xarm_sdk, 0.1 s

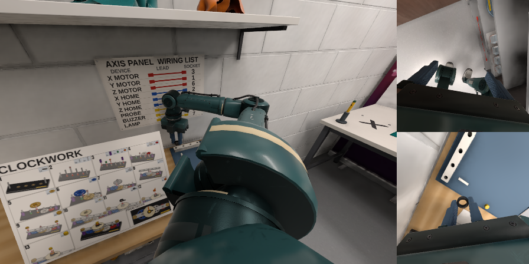R 311 -544 904, -1 0 -100, -100 4 0, 25. L 292 112 665, 10 -6 -99, 13 -99 7, 110. Base. Head -72 34. Camera 56 -84 1312, 25 -79 -57, -95 -31 0
right.set_servo_cartesian([311.1, -544.1, 904.1, 179.7, -0.3, -92.5])
right.set_gripper_position(196)
left.set_servo_cartesian([291.7, 112.4, 664.5, 176.0, -5.5, 8.0])
left.set_gripper_position(850)
base.move(0.0, 0.0, 0.0)
head.move(-72.2, 34.5)

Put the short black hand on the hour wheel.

right.set_servo_cartesian([324.8, -528.2, 908.0, 180.0, 0.4, -94.5])
right.set_gripper_position(2)
left.set_servo_cartesian([291.6, 112.3, 664.6, 176.0, -5.4, 8.0])
head.move(-72.1, 34.5)
